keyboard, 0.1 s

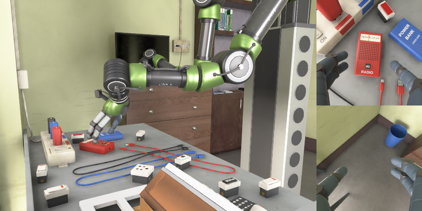R -191 131 1432, -58 76 31, 30 -15 94, 82, tips 0 -50 145, 12 49 146, -12 49 146. L -185 221 806, -45 87 21, 43 0 90, 79, tips 0 49 146, 12 -48 147, -12 -47 147. Base. Camera 1003, 0 16 99, 100 0 0

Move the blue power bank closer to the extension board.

-
